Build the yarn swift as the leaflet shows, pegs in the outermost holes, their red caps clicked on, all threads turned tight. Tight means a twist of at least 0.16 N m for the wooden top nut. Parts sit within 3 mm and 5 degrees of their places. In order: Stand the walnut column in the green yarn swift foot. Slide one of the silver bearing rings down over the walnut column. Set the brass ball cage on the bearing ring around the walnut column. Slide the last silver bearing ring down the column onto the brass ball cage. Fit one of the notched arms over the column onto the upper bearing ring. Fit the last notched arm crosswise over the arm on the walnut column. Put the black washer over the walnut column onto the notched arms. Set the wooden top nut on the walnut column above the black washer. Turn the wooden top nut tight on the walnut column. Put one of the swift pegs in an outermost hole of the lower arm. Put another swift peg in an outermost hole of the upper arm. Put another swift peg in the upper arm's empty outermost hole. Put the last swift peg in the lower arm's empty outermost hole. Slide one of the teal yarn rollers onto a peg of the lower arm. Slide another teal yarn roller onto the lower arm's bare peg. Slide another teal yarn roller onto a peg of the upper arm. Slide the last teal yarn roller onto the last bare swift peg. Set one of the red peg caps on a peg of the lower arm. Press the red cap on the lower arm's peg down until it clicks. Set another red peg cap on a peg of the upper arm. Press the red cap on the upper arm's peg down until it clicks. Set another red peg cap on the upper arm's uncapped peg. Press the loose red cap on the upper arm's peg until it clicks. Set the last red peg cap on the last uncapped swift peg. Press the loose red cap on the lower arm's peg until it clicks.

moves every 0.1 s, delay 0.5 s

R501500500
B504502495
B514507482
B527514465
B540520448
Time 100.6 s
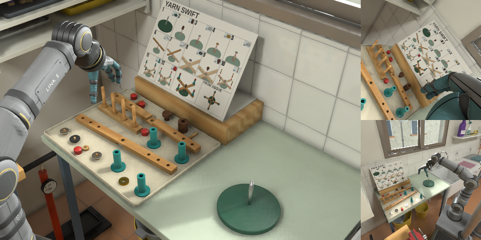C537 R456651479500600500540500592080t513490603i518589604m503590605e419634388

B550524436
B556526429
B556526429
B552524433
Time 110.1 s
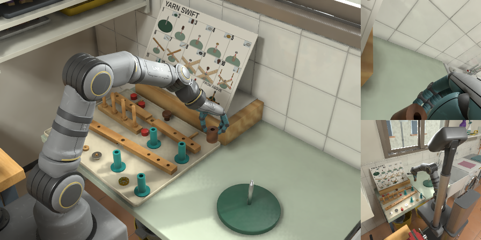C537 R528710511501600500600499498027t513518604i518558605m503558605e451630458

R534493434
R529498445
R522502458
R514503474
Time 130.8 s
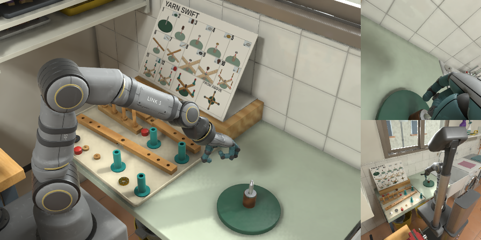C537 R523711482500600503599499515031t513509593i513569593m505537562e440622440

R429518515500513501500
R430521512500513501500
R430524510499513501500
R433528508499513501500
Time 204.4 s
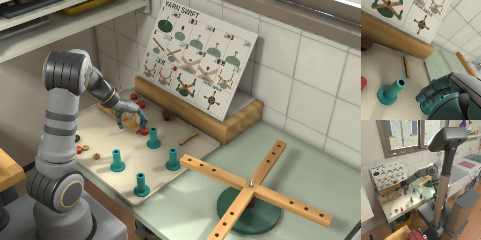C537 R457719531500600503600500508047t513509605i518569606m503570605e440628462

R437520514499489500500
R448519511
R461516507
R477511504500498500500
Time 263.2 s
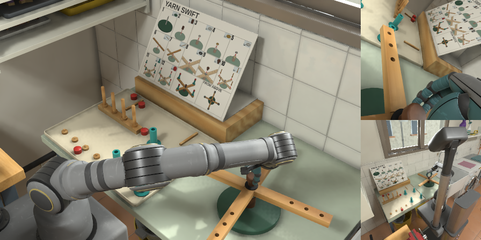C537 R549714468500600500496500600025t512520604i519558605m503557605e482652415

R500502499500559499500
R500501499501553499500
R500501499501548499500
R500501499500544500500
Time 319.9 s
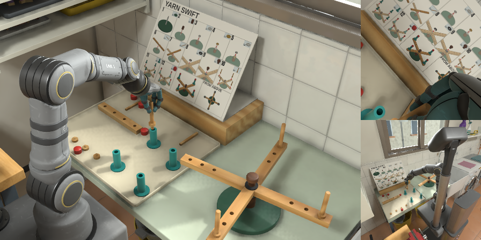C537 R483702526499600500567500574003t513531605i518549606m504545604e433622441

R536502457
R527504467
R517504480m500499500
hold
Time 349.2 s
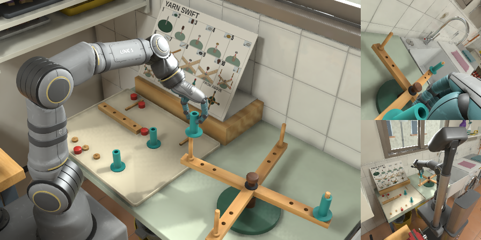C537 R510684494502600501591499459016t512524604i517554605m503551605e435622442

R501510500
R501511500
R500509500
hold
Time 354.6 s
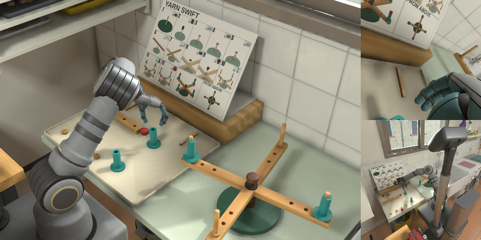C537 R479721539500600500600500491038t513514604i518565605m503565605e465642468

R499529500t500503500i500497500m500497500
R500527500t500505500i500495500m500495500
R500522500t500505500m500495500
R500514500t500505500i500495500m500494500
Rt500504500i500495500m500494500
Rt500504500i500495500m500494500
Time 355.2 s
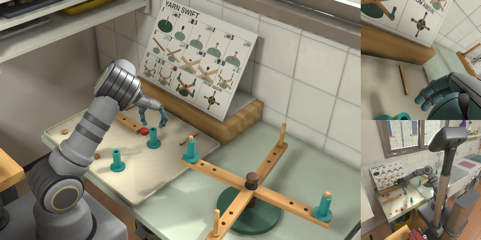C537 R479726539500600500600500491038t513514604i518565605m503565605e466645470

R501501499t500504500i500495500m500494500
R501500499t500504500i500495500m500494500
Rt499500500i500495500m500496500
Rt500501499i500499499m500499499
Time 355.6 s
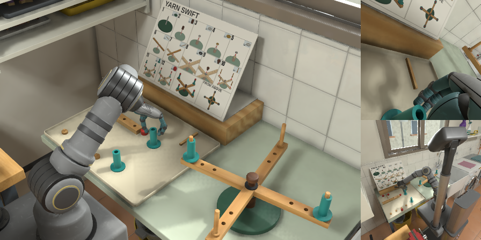C537 R479732539500600500600500490026t513520605i518559605m503559606e466647472

Rt500508498i500497499m501498499
Rt501514496i500495498m501497498
Rt501516496i499493498m501495498
R500499500i499492498
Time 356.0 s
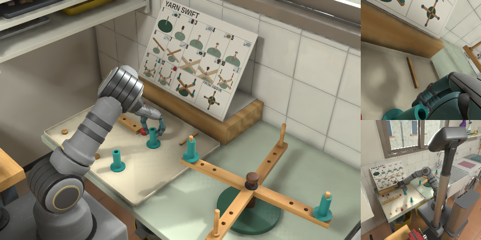C537 R479733539500600500600500490018t513522605i518554606m503553606e467647472

R500495500t501513497m500494498
R502490499e501497495
R510483497i500492497e503494490
R521478493
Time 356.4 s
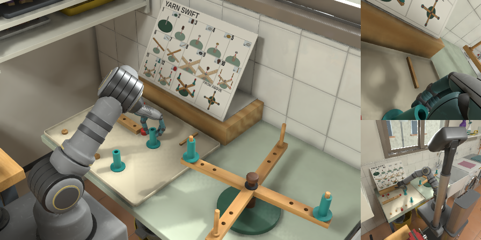C537 R479733539500600500600500490017t513524604i518553605m504553606e467647472

R537473487
R550470480
R559469473
R562469468e505483462
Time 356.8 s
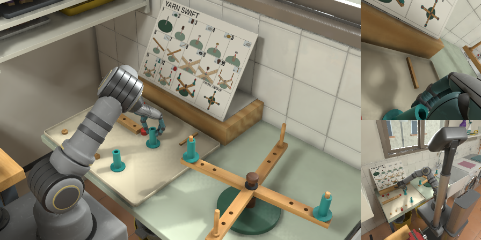C537 R479731539499600500600501490016t513524604i518553605m503553606e467646471

R562470463e504484461
R560471458e501484460
R557472453e497484460
R554472450
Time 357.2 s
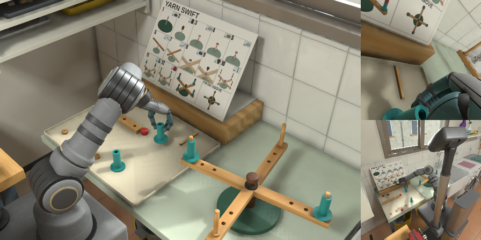C537 R490724536499600500600501490016t513524605i518552605m503552606e468642463

R550473446
R547473443
R543474439e481484465
R539474436e479485466
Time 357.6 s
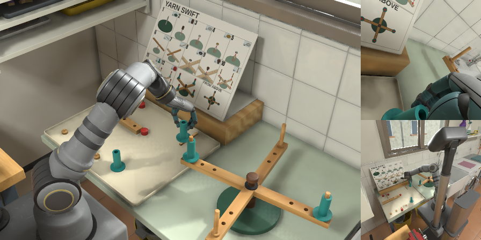C537 R508714525499600500600501490016t513524605i518552605m503552606e469637451

R533475433e475485469
R529475431e471486472
R523475429500499500500
R519476428
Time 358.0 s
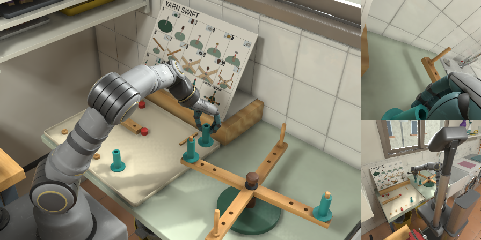C537 R524706508499600500600501490016t513524605i518552605m503552606e465632440

R513476427
R508477427e460488497
R503479434e462490505
R499484442e471494498
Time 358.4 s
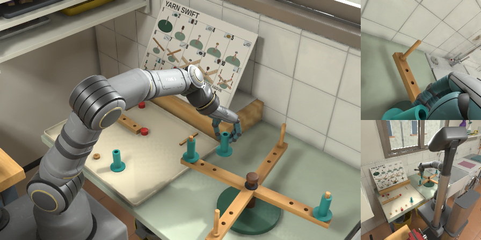C537 R534699488499600501600501490016t513524605i518552605m503552606e457627431

R497487450e481499482
R493487448e485504461
R489482440
R482480434
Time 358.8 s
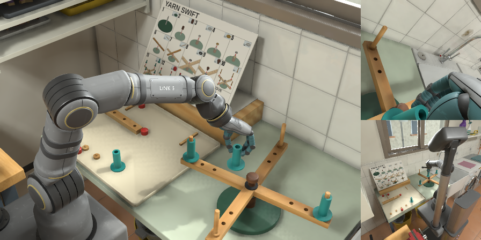C537 R538691466499600501600501492016t513524605i518552605m503552606e444623429

R477481432
R475486441e469522447
R478492453e475523454
R484497469e483520467
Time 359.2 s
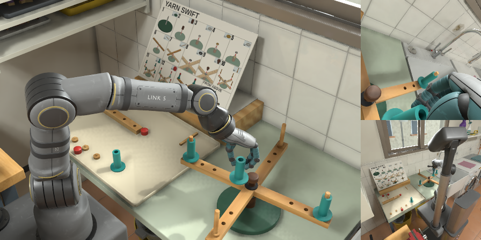C537 R537687450499600501600501492016t513524605i518552605m503552606e439624420

Re491513481
hold
hold
R500500500
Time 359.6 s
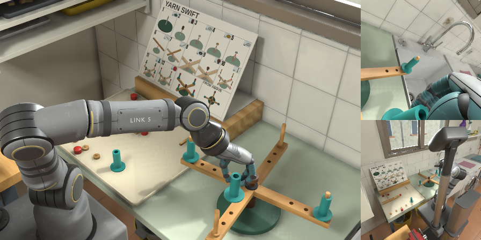C537 R531682430500600501600500492016t513524605i518552605m503552606e429630403

hold
hold
R497503504499500500500
R492508508498500501500e498503494
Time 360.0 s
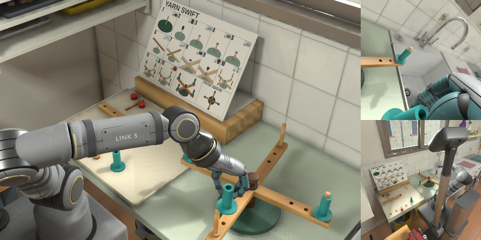C537 R527681424500600501600500491016t513524605i518552605m503552606e427633398

R487511512497500501500e497505492
R487512512497500501500e497506490
R490511510e498506492
R494510506e500506493
R498509503e502506492
R500509501e503506492
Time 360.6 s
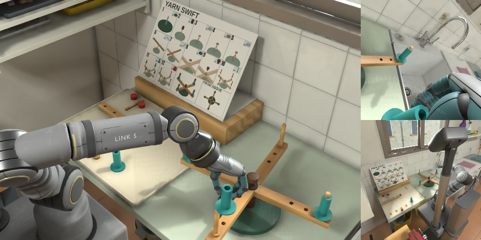C537 R526682425499600499600501491016t513524605i518552605m503552606e427634397

R501510501e504506491
R500512501t502514496i499494498m500494497e504507492
R500511501e503506493
Re502504496
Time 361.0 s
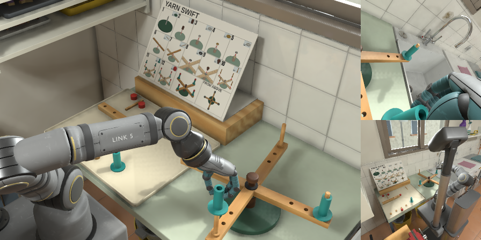C537 R523686428499600497600501491016t513524605i518552605m503552606e426636395

hold
R501501501
hold
hold
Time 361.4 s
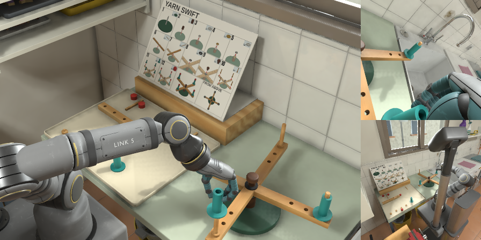C537 R522689428498600497600501491016t514524605i518553605m503552605e428637392

hold
Rt499514496i500493498e506510488
Re511520478
Re517530470
R501500500e520535470
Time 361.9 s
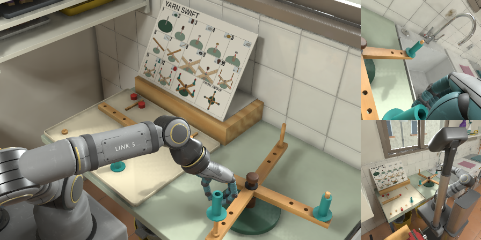C537 R522691428498600497600501491016t515524605i517553605m503552605e428638392

R501501500e522538472
R502508499501500500500e517535476
R503518498504500499500e509529482
R503530498e503521488
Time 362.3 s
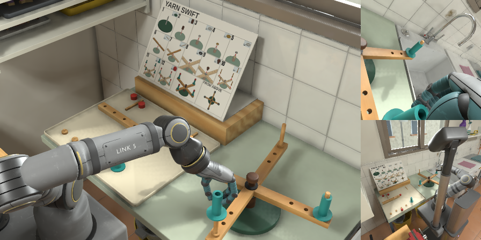C537 R522690428499600497600501491016t514524605i518553605m503552605e430642387

R503538499503500499500
R501540499502500500500
R500537499502500499500
R499530498503500498500
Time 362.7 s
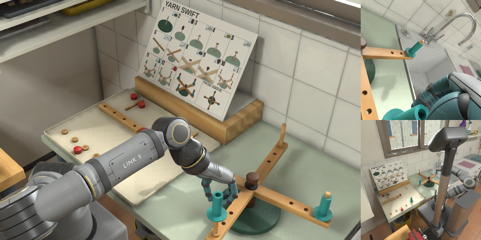C537 R523692428499600499600501491016t514524604i518553605m503552605e436653379

R499523498505500497500t500511496i500494498m501495498
R499515498t500505499i500498500m500498500
Rt500499500i500501500m500501500
Rt500499500
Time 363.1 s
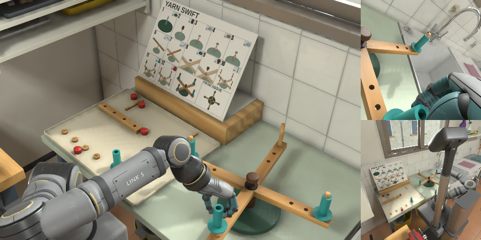C537 R523704427499600502600501491016t514524604i518553605m503552605e436657377

Rt500498500i500502500m500502500
Rt500498500i500502500m500502500
Rt500496500i500505500m500505500
Rt500493500i500508500m500509500
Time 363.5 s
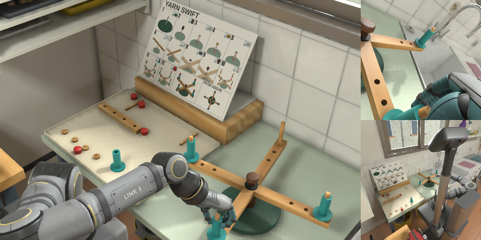C537 R523710427502600506600499491018t513523605i518553605m503553606e434660375

Ri500508500
Rt499496500m500506500
hold
hold
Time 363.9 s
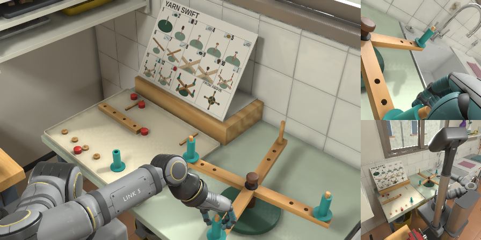C537 R523710426502600506600499491023t513521605i518556605m503556606e433660375

hold
hold
hold
hold
R500500502
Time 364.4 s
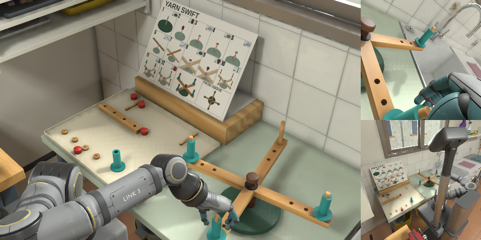C537 R523710427502600506600499491037t513515605i518564605m503564606e433660375

hold
hold
R501500501
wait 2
R501493501
R501485501
R500472501
R501463503t500499500
R508457512
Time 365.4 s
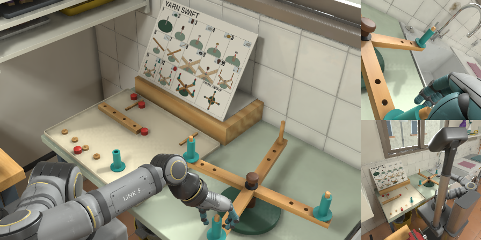C537 R523710427502600506600499491037t513515605i518564605m503564606e434660375

R517457525500499499500
R525464542500497498500e540478518
R529474555499496497500e548476524
R527485565499496497500e550476530
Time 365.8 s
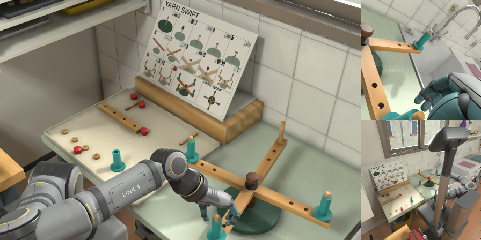C537 R523704427502600506600498491037t513515605i518564605m503564606e433659376

R523492570499496496500e547476535
R516497573499496496500e542477538
R509500574499495496500e538479541
R501503574499495496500e533481542
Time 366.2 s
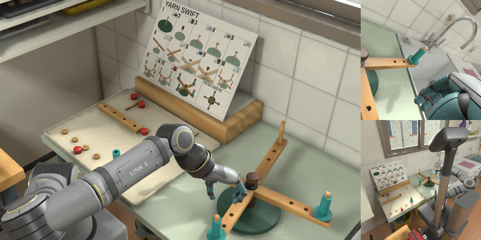C537 R528692436503600506600497493038t512514605i518564605m503564606e443653381

R493506574500495496500e528482543
R486507573500495496500e524483544
R479508571500495496500e520485544
R472510569500495496500e515486544
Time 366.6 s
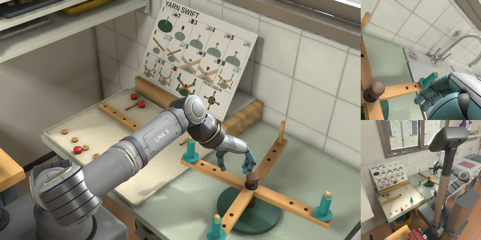C537 R534690458506600505600494498038t513514605i518564605m503564606e457645392

R465511565500495496500e511487544
R459512561500495496500e507488543
R453512557500496497500e504488542
R448513551499496497500e501489540
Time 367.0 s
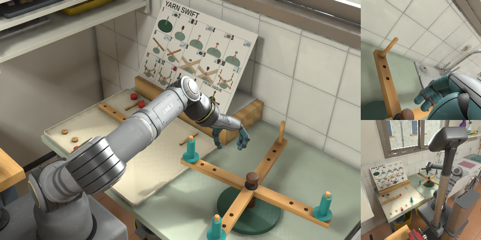C537 R531692480510599504599490503038t513514605i518564605m503564606e465640406

R444514546499496497500e498490539
R440515540499495496500e495491537
R437516534500495496500
R433517527500495497500
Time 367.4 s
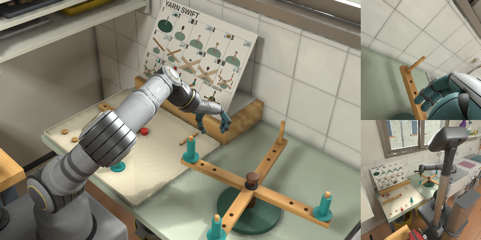C537 R520696500514599504599486508038t513514605i518564605m503564606e468636419

R431518520500495497500
R430520513500495497500e486492530
R430521506500495497500e486494529
R430523499500495497500e485495528
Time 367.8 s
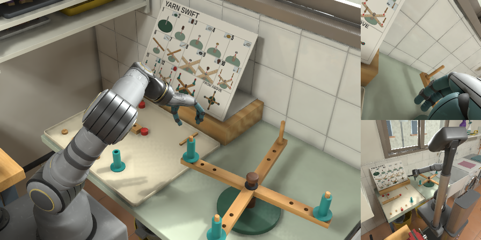C537 R502700513518598504598482513038t513514605i518564605m503564606e466633431

R432524492500496497500e483496528
R436528486500496497500e483497528
R443529483500497498500e485500529
R456528483e490503528
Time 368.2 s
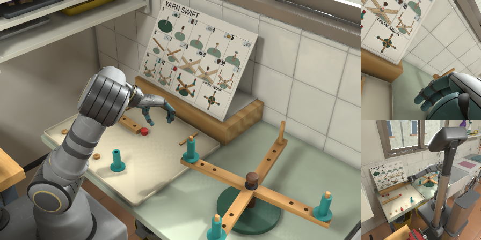C537 R481706518521598505596478518038t513514605i518564605m503564606e462630440

R470525486
R483517491499499500500
hold
hold
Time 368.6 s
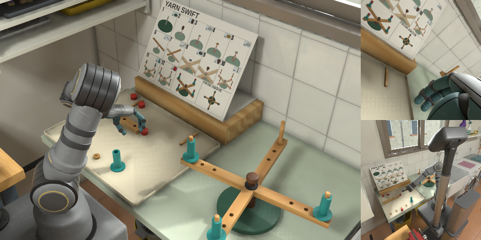C537 R460714515525597507594474522038t513514605i518564605m503564606e457629449

R500501500
hold
hold
R500508500
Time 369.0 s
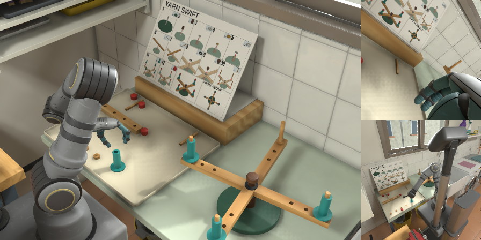C537 R453720512525597506594474523038t513514605i518564605m503564606e455630455

R499517500
R498526500
R499530500t500503500i499497500m500496500
R499527500501500500500t500505500i499495500m500494500
R500522500t500505500
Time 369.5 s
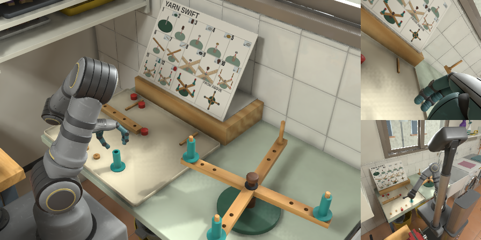C537 R452721512525597506594474523038t513514605i518564605m503564606e455630456

R500514500t500505500i500495500m500494500
Rt500505500i500495500m500494500
Rt500505500i500495500m500494500
Rt500505500i500495500m500494500
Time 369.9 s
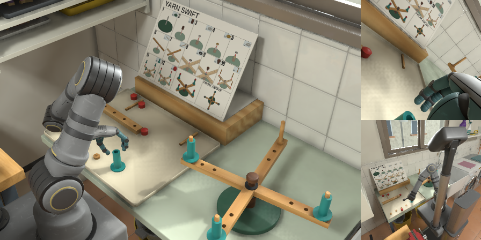C537 R452729512525597506594474523033t513516605i518562605m503561606e457635464

R501500499t500505500i500495500m500494500
Rt500503499i500498499m500498499
Rt501508497i500496498m501498498
Rt501513496i500493498m501497498
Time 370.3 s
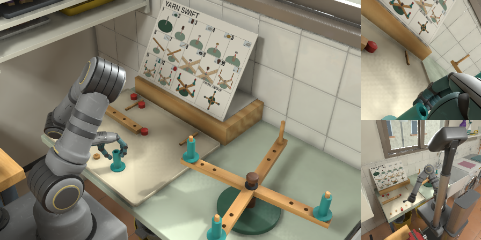C537 R452733512525596507594474523021t513521605i517556605m503554606e458637467

Rt501514496i500492498m501496498
Rm500495498
Ri499491497
hold
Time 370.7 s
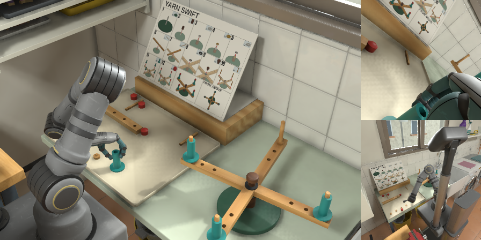C537 R452733512525597507594474523018t513522605i518554605m503552606e458637467

hold
R501499499
hold
hold
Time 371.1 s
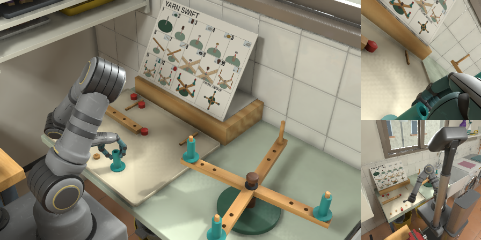C537 R452733512525597507594474523017t513524604i518554605m503552605e458637467

hold
R501495500
R502489501
R508482505e499490484
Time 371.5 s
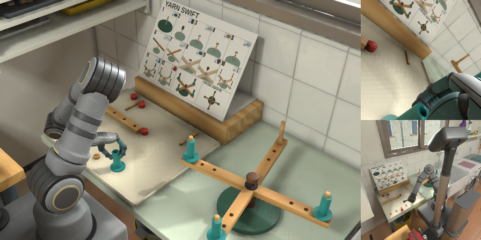C537 R452733511525597507594474523017t513523604i517554605m503552605e458637467

R516477510e500488477
R529471517e501487471
R541466523e500486467
R551464526500499501500e500487467
